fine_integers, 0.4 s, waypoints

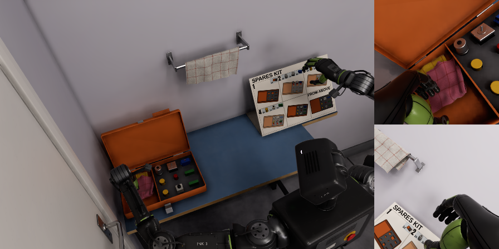R 462 -312 353, 70 8 -71, 70 9 71, 46, tips 15 16 125, 21 77 125, 4 77 125, -13 78 122, -28 80 109. L 509 524 71, -23 2 -97, -97 10 23, 47, tips 15 -16 124, 21 -78 125, 4 -78 125, -12 -78 121, -27 -80 109. Base. Camera -305 486 1152, 69 -21 -69, -42 -89 -15
46154,-31161,35262,16611,18791,7699,4600,1518,1622,12460,2095,7713,12522,373,7729,12543,-1293,7750,12185,-2785,7966,10900,50904,52392,7121,19902,-22111,-2507,4692,1509,-1611,12427,2072,-7812,12531,429,-7794,12512,-1239,-7790,12142,-2709,-7979,10905,0,0,0

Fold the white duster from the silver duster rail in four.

46177,-31205,35239,16625,18794,7715,4640,1530,1598,12460,2091,7765,12518,376,7734,12539,-1289,7754,12182,-2778,7983,10899,54811,46508,13630,19751,-24279,-721,4653,1518,-1621,12429,2082,-7736,12546,430,-7760,12506,-1235,-7798,12138,-2701,-7989,10901,-2,-4,0
